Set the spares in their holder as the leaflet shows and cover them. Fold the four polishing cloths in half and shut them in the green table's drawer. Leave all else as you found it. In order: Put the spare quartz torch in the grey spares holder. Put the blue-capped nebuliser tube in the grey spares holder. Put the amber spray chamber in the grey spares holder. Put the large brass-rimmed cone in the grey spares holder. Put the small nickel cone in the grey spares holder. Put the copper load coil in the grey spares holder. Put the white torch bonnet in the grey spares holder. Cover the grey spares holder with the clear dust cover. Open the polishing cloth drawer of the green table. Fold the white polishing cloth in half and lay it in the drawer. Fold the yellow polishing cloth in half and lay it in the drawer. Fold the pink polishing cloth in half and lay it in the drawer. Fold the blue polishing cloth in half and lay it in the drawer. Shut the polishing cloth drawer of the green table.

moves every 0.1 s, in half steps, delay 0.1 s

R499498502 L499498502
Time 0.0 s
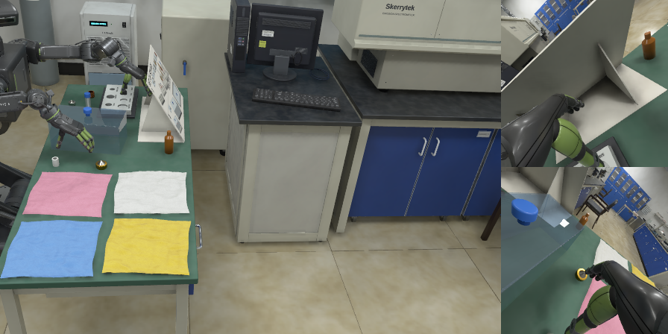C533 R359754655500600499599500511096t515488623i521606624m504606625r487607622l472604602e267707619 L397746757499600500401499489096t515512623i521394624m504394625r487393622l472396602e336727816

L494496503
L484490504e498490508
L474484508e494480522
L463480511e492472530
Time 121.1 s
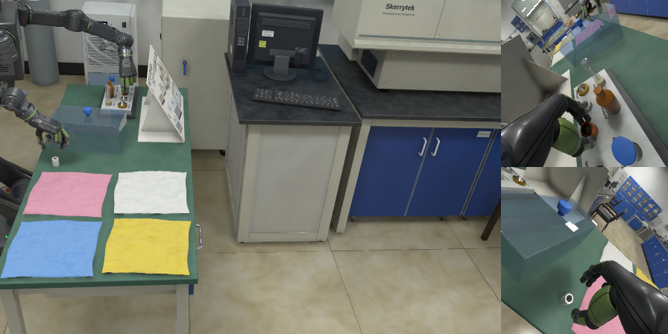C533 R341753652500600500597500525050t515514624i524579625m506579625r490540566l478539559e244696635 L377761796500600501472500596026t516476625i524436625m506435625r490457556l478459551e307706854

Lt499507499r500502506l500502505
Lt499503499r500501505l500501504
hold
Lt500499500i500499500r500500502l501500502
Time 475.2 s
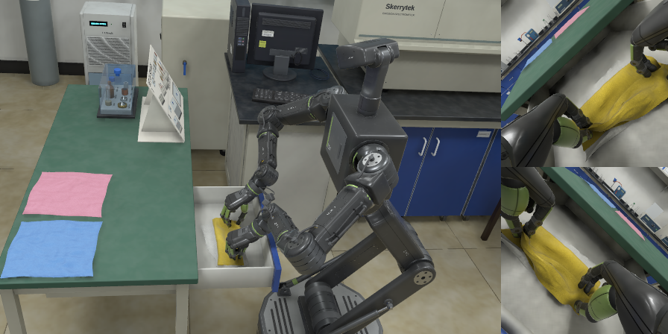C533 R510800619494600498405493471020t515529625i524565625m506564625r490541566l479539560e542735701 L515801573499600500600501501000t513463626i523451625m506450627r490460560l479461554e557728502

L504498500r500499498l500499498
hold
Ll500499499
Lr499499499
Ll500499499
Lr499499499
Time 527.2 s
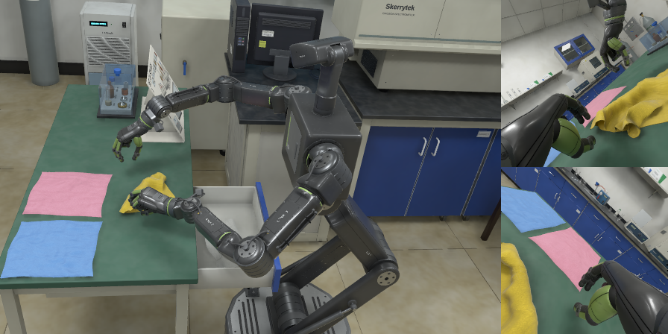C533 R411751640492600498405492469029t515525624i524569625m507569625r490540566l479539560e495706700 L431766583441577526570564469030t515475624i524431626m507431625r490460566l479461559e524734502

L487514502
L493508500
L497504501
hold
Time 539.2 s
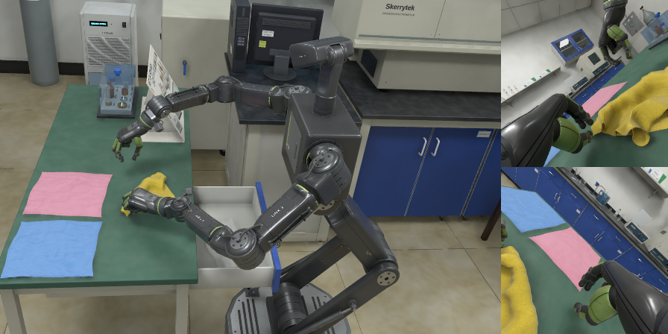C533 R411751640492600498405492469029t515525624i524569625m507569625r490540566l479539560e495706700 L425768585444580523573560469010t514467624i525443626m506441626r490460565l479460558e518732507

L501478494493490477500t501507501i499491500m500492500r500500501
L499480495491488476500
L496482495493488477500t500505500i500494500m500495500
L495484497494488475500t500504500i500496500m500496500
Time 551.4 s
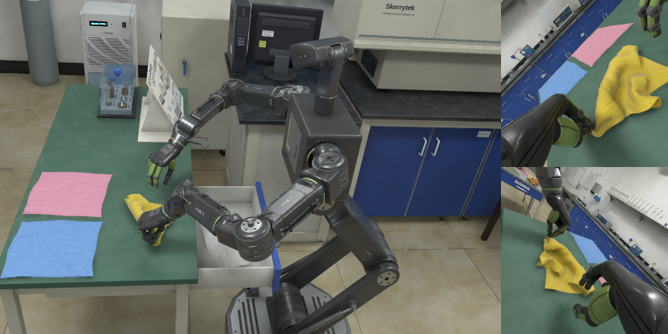C533 R444758613483596479439474425034t515522624i524572625m507572625r490540566l479539560e503712708 L448769551500600500599500485000t514459624i526454624m507453626r490457556l478458551e521707489

R516496465497502501500t500501500m499499500
R516496461496502502500t500501500 L502498501
R517498463498502503500i500499500
R517496463498502503500
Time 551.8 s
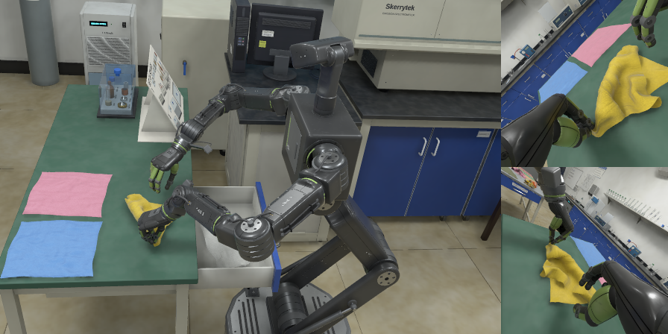C533 R447757606482596478438471427033t515523624i524571625m506571625r490540566l479539560e501716704 L448769551500600500599500485000t514459624i526454624m507453626r490457556l478458551e521707489

R515496462496502502500
R515498462
R515496462499502502500i500499500
R515496462498502503500i501500500m500499500
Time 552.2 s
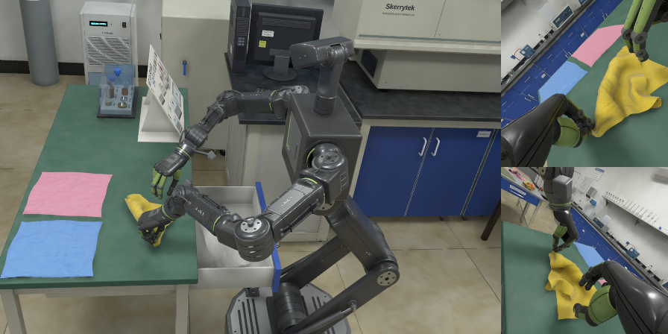C533 R449757598480595476438469428032t515523624i524570625m506571625r490540566l479539560e499720699 L448769551500600500599500485000t514459624i526454624m507453626r490457556l478458551e521707489

R515498462i500499500m501500500
R513498461497502501500t500505499i500498499m500498499r500500499l500500499
R512498460497502501500t500499500i499500500m501500500l501500500e488510470
R511500462t500504500i500498500m500498500l500500499
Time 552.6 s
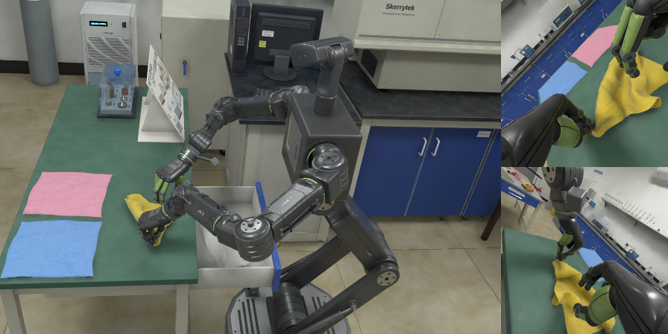C533 R452757590478594475438467429031t515523624i524569625m506570625r490540566l479539560e497725692 L448769551500600500599500485000t514459624i526454624m507453626r490457556l478458551e521707489

R508504466t501508498i499496499m500496499r500500497l500501498
R507516476t501513497i499493499m499493498l501500497
R504522486t500496501i500502501m500501501r500500501l500500501
R504518493t499492502i501505501
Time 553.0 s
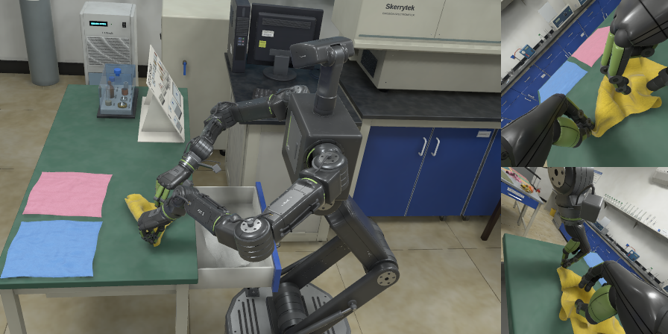C533 R454759582478594475437466430017t516532622i523564624m506566624r490540563l479539557e495727686 L448769551500600500599500485000t514459624i526454624m507453626r490457556l478458551e521707489

R504512498l500500502
R502506501
hold
hold
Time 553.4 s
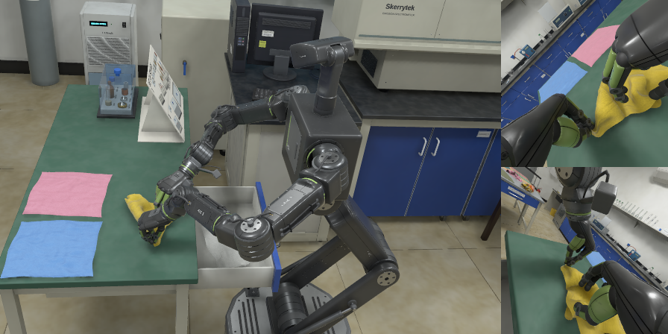C533 R454762580478594474437466430029t515525624i524569625m506569626r490540566l479539559e496729685 L448769551500600500599500485000t514459624i526454624m507453626r490457556l478458551e521707489

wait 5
R501500503
R502504501
R502508501499500502500
R503510499
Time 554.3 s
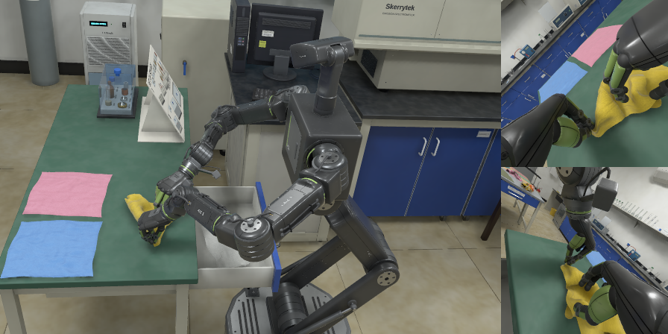C533 R454763581478594474437466430029t515525624i524569625m506569626r490540566l479539559e496729685 L448769551500600500599500485000t514459624i526454624m507453626r490457556l478458551e521707489

R503510499
R504510500
R504512500
R502512501
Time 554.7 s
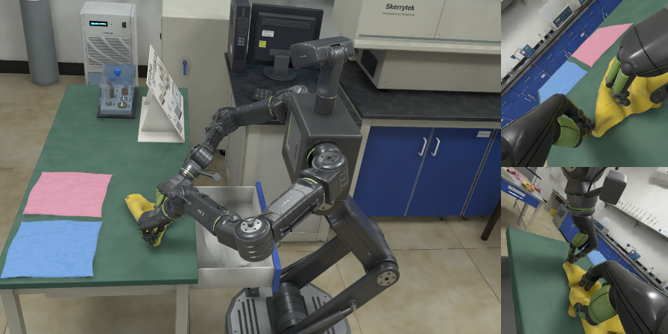C533 R454766580477594474437465430029t515525624i524569625m506569626r490540566l479539559e497731685 L448769551500600500599500485000t514459624i526454624m507453626r490457556l478458551e521707489

R502508501
R503504499
R503502499
hold
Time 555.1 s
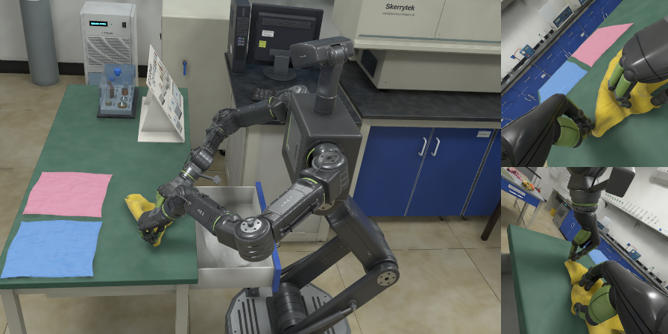C533 R454768580477594474437465430029t515525624i524569625m506569626r490540566l479539559e498733684 L448769551500600500599500485000t514459624i526454624m507453626r490457556l478458551e521707489

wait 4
R502498501
hold
R502500501
hold
R502500501
hold
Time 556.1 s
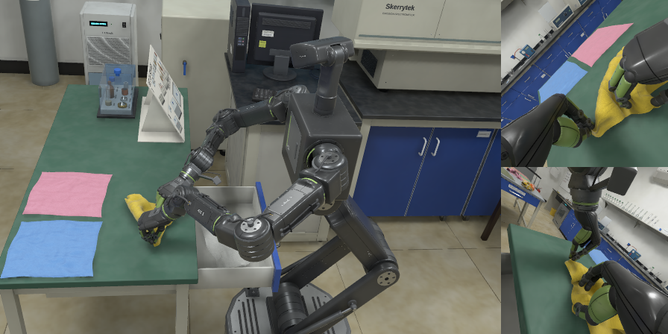C533 R454768580477594474437465430029t515525624i524569625m506569626r490540566l479539559e498733684 L448769551500600500599500485000t514459624i526454624m507453626r490457556l478458551e521707489

R502500501
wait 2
R502500501t500499500
hold
R502500501
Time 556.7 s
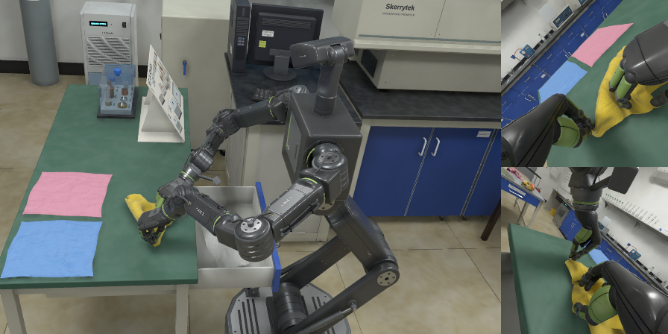C533 R454769580477594474437465430029t515525624i524569625m506569626r490540566l479539559e498733684 L448769551500600500599500485000t514459624i526454624m507453626r490457556l478458551e521707489

hold
R502500501
hold
Rt500498501
R502502501
hold
R502498501
hold
Rt501497500
hold
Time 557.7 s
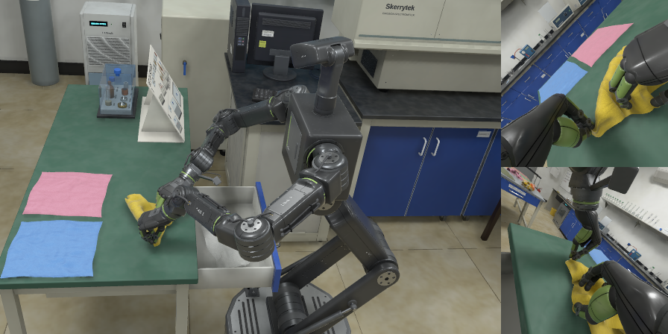C533 R454769580477594474437466430029t515525625i524569625m506569626r490540566l479539559e498733684 L448769551500600500599500485000t514459624i526454624m507453626r490457556l478458551e521707489

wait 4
R502500501
hold
hold
hold
Rt500497501
hold
hold
hold
R502502501 L501498498
L500498496
L502498492
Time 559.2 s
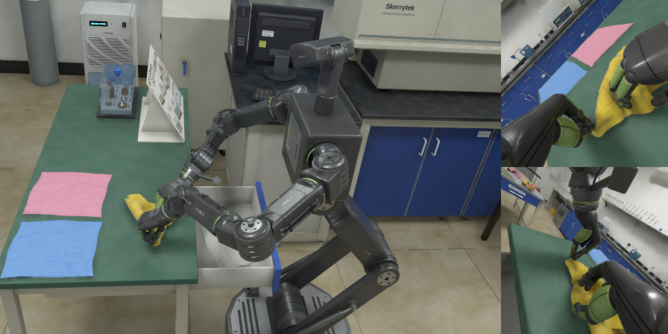C533 R454769580477594474437465430029t515525625i524569625m506569626r490540566l479539559e498733684 L448769550500600500599500485000t514459624i526454624m507453626r490457556l478458551e521707489

L503498490
L502500489
L502500489
Rt500496500 L502498489
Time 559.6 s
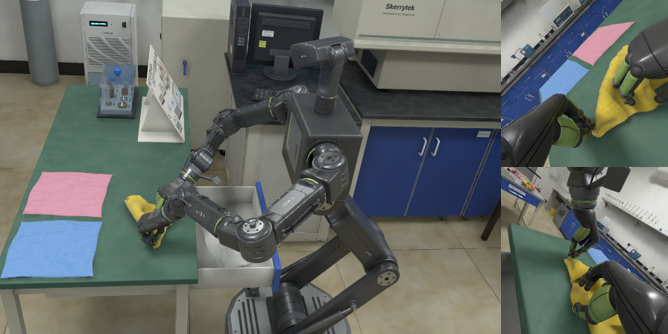C533 R454769580477594474437465430029t515525625i524569625m506569626r490540566l479539559e498733684 L448770548500600500599500485000t514459624i526454624m507453626r490457556l478458551e522707488

L501498491
L499498490
L502498489
L502498489
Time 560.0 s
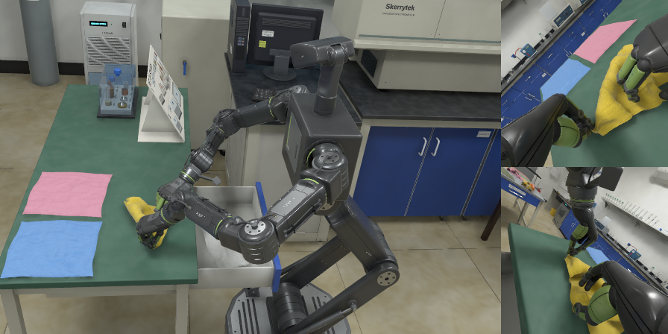C533 R454769580477594474437465430029t515524624i524569625m506569626r490540566l479539559e498733684 L447770546500600501599500485000t514459624i526454624m507453626r490457556l478458551e524707487

L502498489
L502500489
L502500489
L501498491
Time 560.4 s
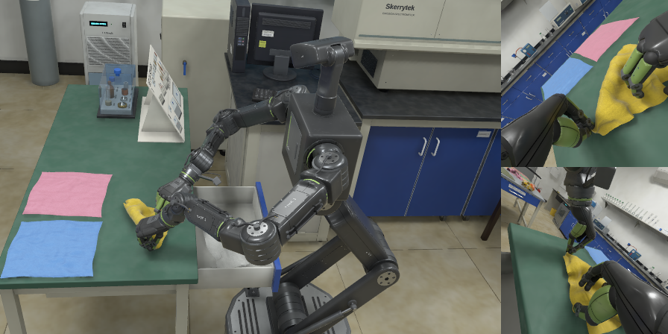C533 R454769580477594474437465430030t515524624i524569625m506569626r490540566l479539559e498733684 L448770543500600500599500485000t514459624i526454624m507453626r490457556l478458551e525706486

L501498491
Rt500496501 L502498489
L502498489
L502498489
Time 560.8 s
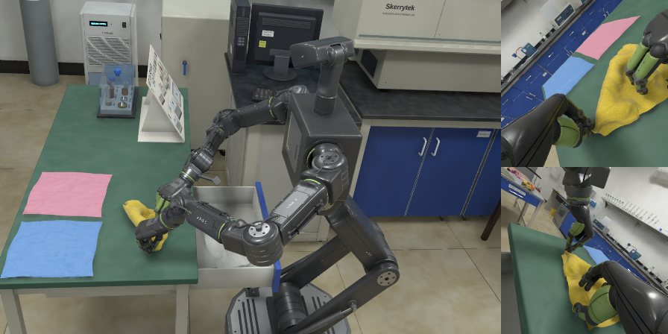C533 R454769580477594474437465430030t515524624i524569625m506569626r490540566l479539559e498733684 L448770541500600501599500485000t514459624i526454624m507453626r490457556l478458551e526706485

L502498489
L502500489
L501500491
L501498491
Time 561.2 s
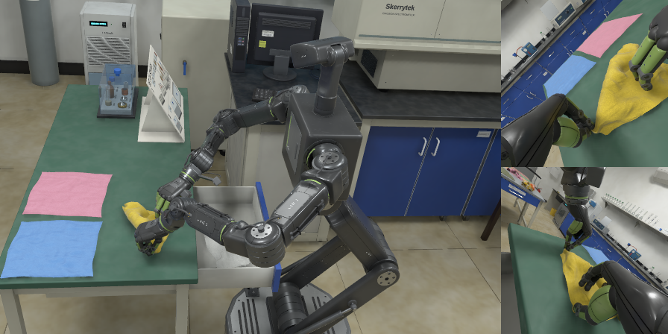C533 R454769580477594474437465430030t515524624i524569625m506569626r490540566l479539559e498733684 L448770538500600500599500485000t514459624i526454624m507453626r490457556l478458551e527706484

L501498494
L502498497
L501498498
hold
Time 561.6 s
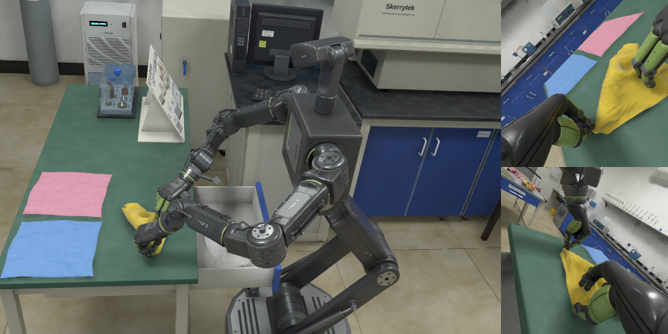C533 R454769580477594474437465430030t515524624i524569625m506569626r490540566l479539559e498733684 L447770537500600501599500485000t514459624i526454624m507453626r490457556l478458551e528706483

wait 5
L501498498
L500498496
L501498494
L500498496
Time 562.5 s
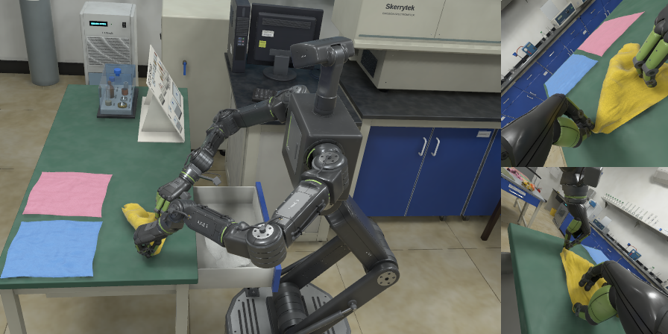C533 R454769580477594474437465430030t515524624i524569625m506569626r490540566l479539559e498733684 L447770536500600501599500485000t514459624i526454624m507453626r490457556l478458551e528706483

L500498496
L499498495
L500496493
L500496493
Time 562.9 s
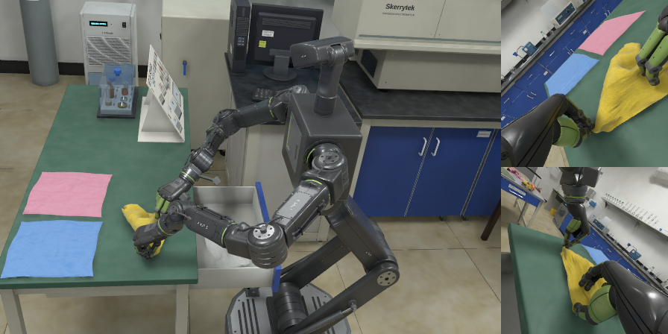C533 R454769580477594474437465430030t515524624i524569625m506569626r490540566l479539559e498733684 L447771535500600501599500485000t514459624i526454624m507453626r490457556l478458551e529706483

L501498494
L500498493497500501500
Rt500495501 L500498493
Rm500500499 L500498493
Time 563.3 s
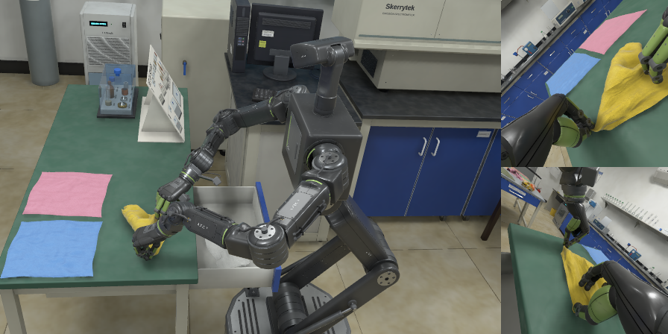C533 R454769580477594474437465430030t515525624i524569625m507570626r490540566l479539559e498733684 L447770533500600500599500485000t514459624i526454624m507453626r490457556l478458551e529705482

L500498493
Rm499499499 L500498493
Rm499498499 L501498491
L499498490
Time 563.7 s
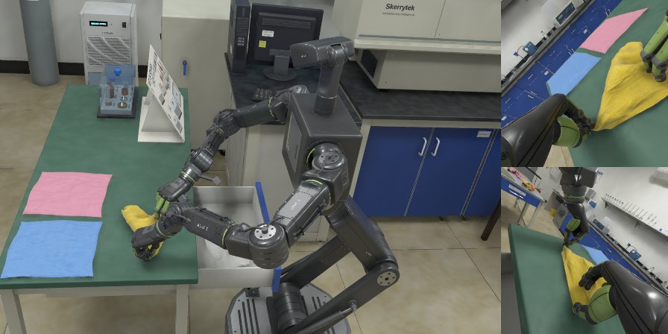C533 R454769580477594474437465430030t515525625i524569625m507571625r490540566l479539559e498733684 L446770532500600500599500485000t513459624i526454624m507453626r490457556l478458551e529705482

Rm500497499 L499498490
R502498501500500500500m500496499 L502498501500500500500
Rt499494500
Rt499495500m500496499
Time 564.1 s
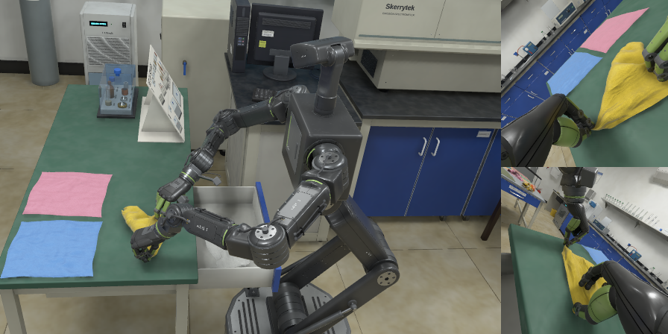C533 R454769580477594474438465430031t515524625i524569625m506571625r490540566l479539559e498733684 L446770532500600500599500485000t513459624i526454624m507453626r490457556l478458551e530705482

Rm500496499
Rt499497500
Rt499498500
Rm500501500
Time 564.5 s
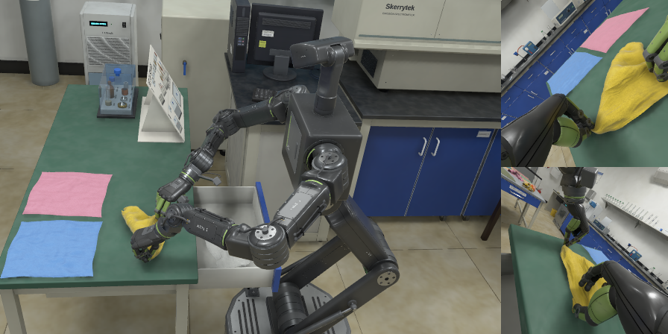C533 R454769580477594474438465430031t515522624i524569625m507567625r490540566l479539559e498733684 L446770532500600500599500485000t514459624i526454624m507453626r490457556l478458551e530705482

Rm500502501
R501496503t499499501m500502501
R501492503t500501500i500499500m500500501
R502486504503502499500t500507499i499497499m500497499r500501499l500500499 L502498504
R504480505504504498500t501510498i499495499m500495498r500500497l501500497
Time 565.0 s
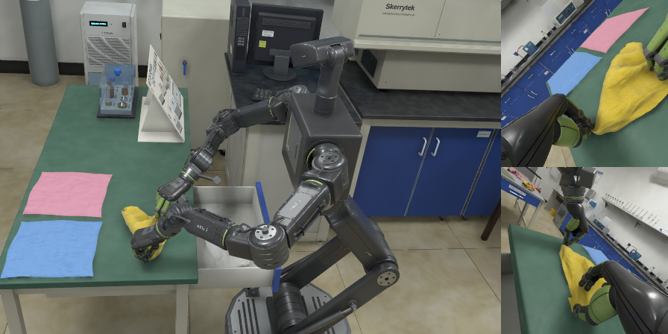C533 R454768580477594474437466430030t515523625i524569625m507568625r490540566l479539559e498733684 L446771532500600500599500485000t514459624i526454624m507453626r490457556l478458551e530705482

R503478506504506498500t500499500i500501500m500502500r500500499l501500500 L504496505
R501478510505508496500t500496501r500500502l500500502
R499476513506510494500r500500502l500500502 L502496504
R497478517506510494500 L502498504
